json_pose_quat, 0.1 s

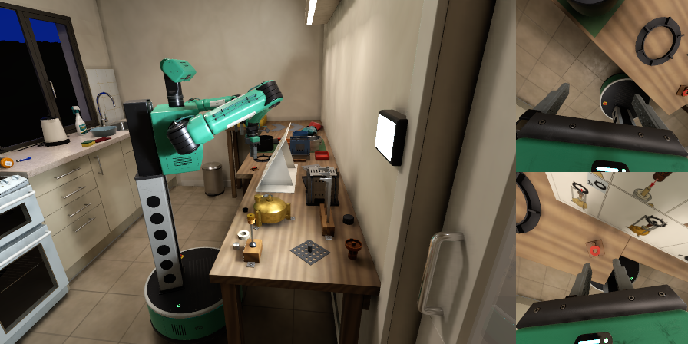R 442 99 95, 0 -1 -100, 17 -99 1, 37. L 423 419 178, 0 0 -100, 15 -99 0, 110. Base. Camera 108 -1357 566, 22 91 -36, 97 -25 -5
{"right": {"position": [0.442, 0.099, 0.095], "rotation": [0.003, 0.996, 0.084, 0.000], "gripper": 0.037}, "left": {"position": [0.423, 0.419, 0.178], "rotation": [0.002, -0.997, -0.078, 0.000], "gripper": 0.110}, "base": [0.000, 0.000, 0.000]}

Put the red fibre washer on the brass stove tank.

{"right": {"position": [0.445, 0.112, 0.078], "rotation": [0.000, 0.996, 0.084, 0.003]}, "left": {"position": [0.423, 0.418, 0.177], "rotation": [0.003, -0.997, -0.077, 0.000]}}
